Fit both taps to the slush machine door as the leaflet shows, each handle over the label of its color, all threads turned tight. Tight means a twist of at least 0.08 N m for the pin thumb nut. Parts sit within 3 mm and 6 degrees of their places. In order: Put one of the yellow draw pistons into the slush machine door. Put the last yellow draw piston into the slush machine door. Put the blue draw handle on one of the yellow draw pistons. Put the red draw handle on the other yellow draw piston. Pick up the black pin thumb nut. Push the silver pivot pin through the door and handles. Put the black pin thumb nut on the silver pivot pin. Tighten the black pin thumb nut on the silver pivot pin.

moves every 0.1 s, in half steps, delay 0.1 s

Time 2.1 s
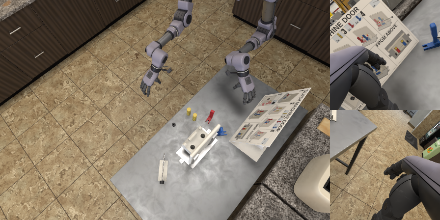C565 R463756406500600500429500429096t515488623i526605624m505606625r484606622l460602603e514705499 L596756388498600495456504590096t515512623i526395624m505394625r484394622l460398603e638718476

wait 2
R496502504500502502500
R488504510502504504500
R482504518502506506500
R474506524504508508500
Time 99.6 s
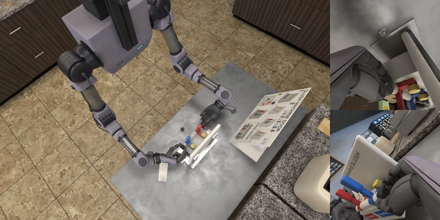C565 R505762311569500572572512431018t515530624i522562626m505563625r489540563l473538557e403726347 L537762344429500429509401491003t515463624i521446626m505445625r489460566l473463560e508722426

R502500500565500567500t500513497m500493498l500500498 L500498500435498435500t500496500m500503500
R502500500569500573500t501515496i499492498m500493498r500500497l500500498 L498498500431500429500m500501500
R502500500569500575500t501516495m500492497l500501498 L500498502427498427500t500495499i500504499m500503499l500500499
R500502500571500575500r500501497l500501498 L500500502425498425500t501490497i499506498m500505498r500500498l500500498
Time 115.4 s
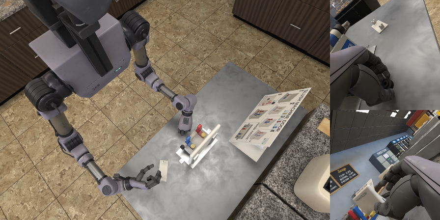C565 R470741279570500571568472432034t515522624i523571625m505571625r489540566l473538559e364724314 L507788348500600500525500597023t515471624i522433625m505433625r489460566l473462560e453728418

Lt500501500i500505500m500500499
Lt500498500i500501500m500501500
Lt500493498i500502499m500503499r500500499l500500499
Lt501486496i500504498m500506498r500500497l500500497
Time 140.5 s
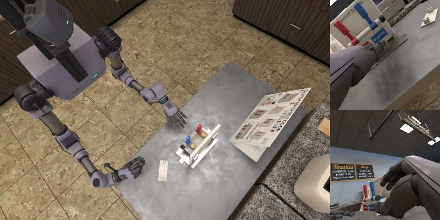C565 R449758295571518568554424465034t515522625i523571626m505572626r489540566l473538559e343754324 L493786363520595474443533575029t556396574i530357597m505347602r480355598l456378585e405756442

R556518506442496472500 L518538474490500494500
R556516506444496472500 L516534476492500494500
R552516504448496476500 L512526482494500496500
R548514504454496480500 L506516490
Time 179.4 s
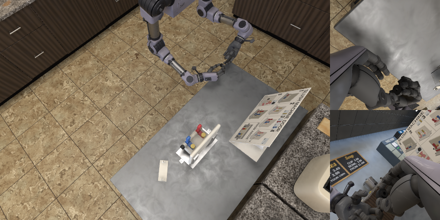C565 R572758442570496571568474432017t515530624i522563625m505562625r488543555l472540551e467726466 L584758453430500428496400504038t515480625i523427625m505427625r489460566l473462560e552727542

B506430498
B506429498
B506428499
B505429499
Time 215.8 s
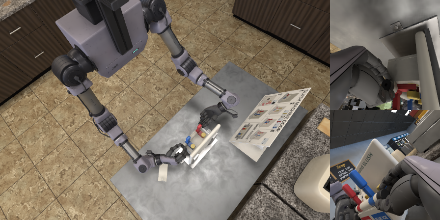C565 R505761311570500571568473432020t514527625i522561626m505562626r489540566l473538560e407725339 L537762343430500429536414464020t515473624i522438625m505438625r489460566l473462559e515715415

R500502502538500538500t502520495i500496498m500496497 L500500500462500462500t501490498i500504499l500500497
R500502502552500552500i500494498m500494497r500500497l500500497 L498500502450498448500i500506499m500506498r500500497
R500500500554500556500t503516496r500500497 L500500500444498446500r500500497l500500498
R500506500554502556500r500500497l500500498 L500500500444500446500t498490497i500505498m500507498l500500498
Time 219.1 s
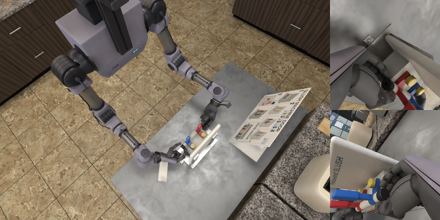C565 R505761311570500572567535435029t514524624i522569625m505567625r489540566l473538559e402727351 L537762343430500428492401508029t515476624i522431625m505432625r488458561l473461555e502724430

R502500500441500439500t500504500 L502500500559502561500i500504500m500505500
R500498498450502450500t500504500m500497501 L502498500550502550500t500494500i499506500m500505500
R500496498476502474500t500504500i500496500m500497501 L500496498526502526500t500499500i499506500m500505500
R498500502494500492500t500499500i500496500m500501500 Li500505500m500501500
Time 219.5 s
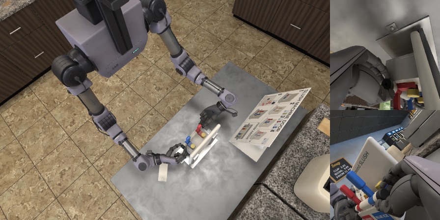C565 R506761311570500571569477432022t515527624i522565625m505563625r489540566l473538559e406725340 L537762343430500428533411468021t515472625i522435625m505436626r489460566l473462559e514716417

Lt500495499i500502499m500502499
Rt500499500i500496500 Lt501488497i500502499m500503498r500500498l500500499
Rt500506499i500499500m500496499 L500500500t501486496i500503498m500504498r500500497l500500497
Rt501511498i500498499m500494499r500500497l500500498 Li500505499m500505498
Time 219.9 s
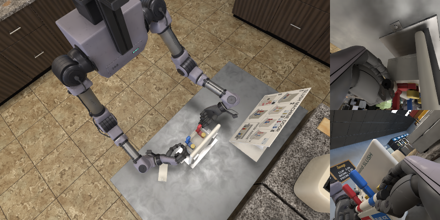C565 R505761311570500571568472432022t515526624i522562625m505564625r489540566l473538559e407725339 L537762343430500429536414465018t515471625i522437626m505437625r489460566l473462559e515715415

Rt500508498i500499499m500495499 L500502502i500506498m500506498r500500497
Rt501508499i500497499r500500497l500500497 Lr500500497l500500498
R500500500t501509498i500496499m500495498r500500497 Ll500500498
Ri500495499r500500497l500500498 Lr500500497l500500498
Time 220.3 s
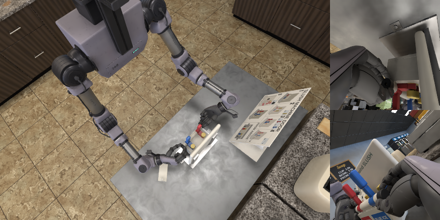C565 R505761311570500571568472432019t515528624i522562625m505562625r489540563l473538557e407725339 L537762343430500429536413465017t515470624i522437625m505438625r489460562l473462556e515716415

Rt501510498i500494499m500494498l500500498 Lm500505498l500499498
R500500500502500504500r500501497l500500498 L500502502498500496500
R500502502522498524500l500500498 L500502500478500478500r500499498l500499498
R500502502546498546500 L500500500456500456500
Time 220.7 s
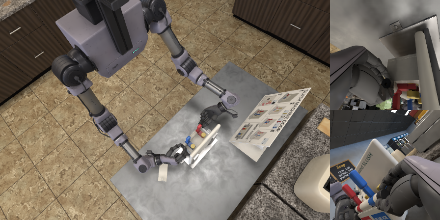C565 R506761311570500571569477432018t515528625i522561625m505562625r489541559l473538555e405726341 L537762343430500429533411467017t515470624i522437625m505438625r489460559l473461553e513717417

R500502502556500556500t501512497i500496498m500494498r500501498l500501498 L500500502444498444500t500486497i500505499m500506498r500499498l500499498
R500502500557502560500t502513496i500495498m500492497r500501498l500501498 L500500500441498439500t499485496i500506499r500499498
R498508502554502558500t502514496 L500500500444500444500t499484495m500507497r500499499
R496510504536502538500t502515496i500499500r500501499l500501499 L500500502462500462500r500499499
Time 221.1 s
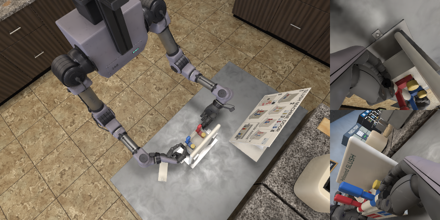C565 R506761311570500572568533434016t515529624i521558624m505563626r488542557l473539552e403727351 L537762343429500429493400507016t517470625i522438625m505438625r488458556l472460551e502724430

R500504502514502516500i500497499m500490496r500501499l500501499
Rt502514496 Lt498485496i500506498
Rl500501499
Rt503517495i500495499m500489496 Lt497483494i499508497m500508497
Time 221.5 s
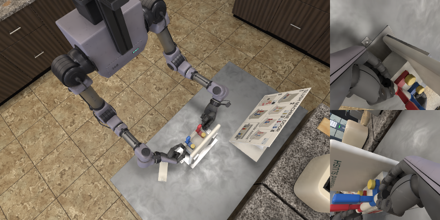C565 R506761311571500571562548438017t514529624i522559624m505562626r488543556l472539551e403728352 L537762343429500429482403518016t517469625i522438625m505438625r488457556l472460551e501724432

R498504504504498502500t504526490i499491496m500485493r500500501 L500500502496498498500t499473490i499512496m500512495r500500501
R498504504508498506500t505530488i499489496m500483492 L500500502494498494500t499469487i499514495m500514494
R498504504514500514500t505531487i499488495m500482491 L500502502486500486500t499469487i499515495m500515493
R498504502522500524500m500481491r500500499 L500502500478500476500
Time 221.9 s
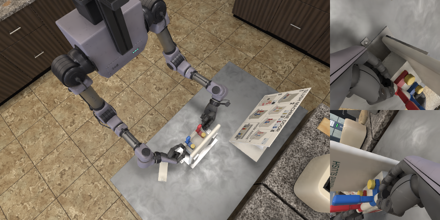C565 R506761311571500571560552440016t514530624i521559624m505562626r488543557l472540551e404728352 L537762343430500429479405521015t517468624i522439625m505438625r488457556l472460551e500725433

R498506504528498530500 L500502502472500470500r500500499
R498506504530498530500t507531488i499489496 L500502502470500470500
R498506504522498522500 L500502502478500480500
Rt511532488i499491497
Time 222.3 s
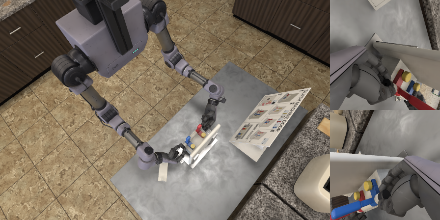C565 R506761311571500571548573452015t510530624i521557624m505563626r488543555l472540551e407727352 L537762343430500429461416538014t519468624i522439625m505440625r488457556l472460551e497726438

Lt495469487m500513494
Rt513532487
Rt511526491i499493498m500484493 Lt497475490i499511496m500510495
Rt499509498i500499500m500494498 L498502502498500498500t499490497i500504499m500504498
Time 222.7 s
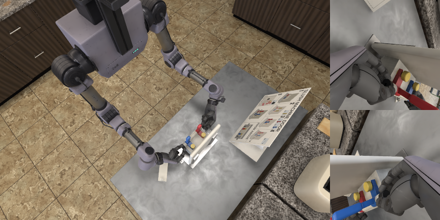C565 R506761310571500571547575453009t519534624i521554623m505563626r488543555l472540551e408727351 L537762343430500429460417540014t517469625i522440625m505439625r488457556l472460551e496726438

Rt488489502i500504501m500501500 L498502504t503500500i500499500m500501500
Ri500504501 Lt503500500i500498500
Rt488488502i500504500m500502500 L498502504502500500500i500498500m500500499
Rt493494500i500503500m500501500 Lt502500499i500498500m500500499
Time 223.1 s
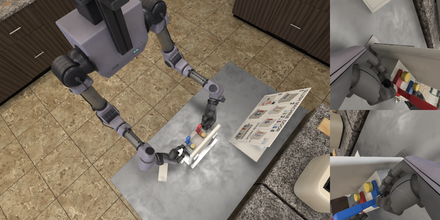C565 R506761310571500571547575453016t515529624i521557624m505564626r488543555l472540551e408727351 L538762343430500429459418540018t519471625i522438625m505438626r488457556l472460551e496726439

R496504504t496497500i500503500m500502500 L500500502500500500500t501501499i500497500m500498499
R486502492t500495499i501507500m500506499r500499503l500499502 L512500512t499505499i501494500m500493500r500501503l500501502
R472500478t502499500i500505500m500503499r500498505l500499504 L524498528t497502500i500498500m500496500r500502505l500501504
R462490476t504498500i501508500m500504500r500498506l500499504 L524488538t496504500i500496500m500495500r500501505l500501504
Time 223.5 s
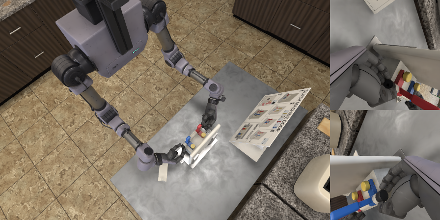C565 R504761309570500571546576454027t510524624i522564624m505568625r488542557l472540552e407727350 L539762345430500429459418540025t520474624i522434625m505434625r488458557l472461552e497726440

R458476480t504497501i501507501m500505501r500499505l500499505 L518476542t497505500i501494500m500495500r500501505l500501504
R452462490t503493500i501509501m500508500r500499505l500499504 L510462550t498508500i501491500m500492500r500501505l500501504
R446450496t502493500i501507501l500499504 L504450554t499507500i501492500m500492500
R454456502r500500503 L500456546t499505500r500500503
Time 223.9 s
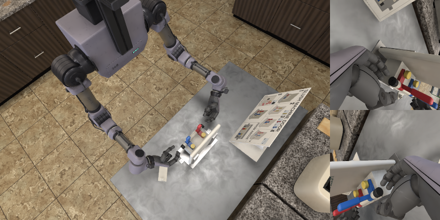C565 R494755306570501571546575453039t514520624i523573625m505575625r489540564l473538557e397727347 L543755355430501429459418540038t516480624i523427625m505427625r489460564l473462558e501724450

R468468502 L498468530r500500502l500500501
R486482500i500501500r500500501 L500482514
hold
R500500500
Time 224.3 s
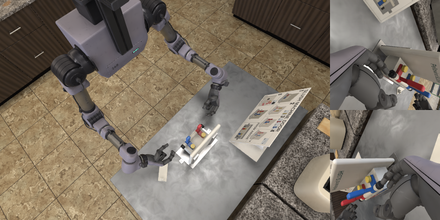C565 R488749306570501571546575454045t515517624i523576626m505577625r489540566l473538559e387726346 L542749361430500429459418540045t515483624i523423625m505423625r489460566l473462559e503721461

hold
L500500500
hold
hold
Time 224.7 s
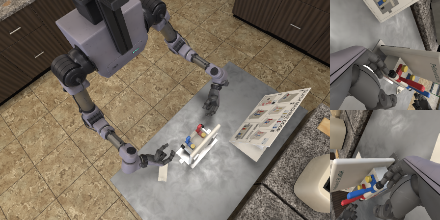C565 R488749306570500571547575454045t515516624i523577626m505577625r489540566l473538559e387726346 L542749361430500429459418540045t515483624i523423625m505423625r489460566l473462559e503721461

L502500500
hold
hold
hold
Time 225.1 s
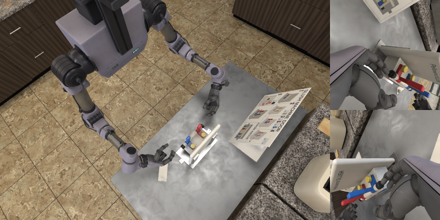C565 R488749306570500571547575454045t515516624i523577626m505577625r489540566l473538559e387726346 L543749361430500429459418540045t515483624i523423625m505423625r489460566l473462559e503721461

done
